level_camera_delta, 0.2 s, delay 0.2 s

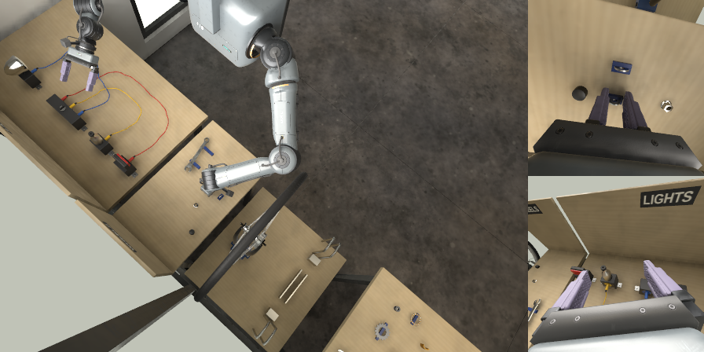R -591 1152 681, -30 48 -82, -94 0 35, 94. L -72 1434 346, -3 100 3, -65 0 -76, 27. Base. Camera 1458, 11 95 28, 99 -11 0

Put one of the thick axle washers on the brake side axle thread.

R500500500 L500507501 B500500500
